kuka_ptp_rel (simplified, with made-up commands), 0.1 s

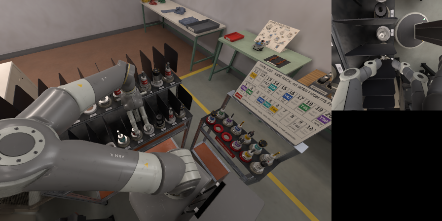R joints -66 49 -96 128 -103 -83 -18, 446 -49 1234, 0 1 -100, -97 25 0, 25, tips 0 -26 176, 30 124 157, 0 23 178, -30 124 157. Torso joints 979. Base. Head -40 52. Camera -3 108 1841, 47 -40 -79, -64 -77 0

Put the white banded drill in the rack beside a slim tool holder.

PTP_REL {A1 4.19, A2 -0.57, A3 0.10, A4 0.12, A5 -0.77, A6 0.40, A7 -2.91}
GRIP(24.7)
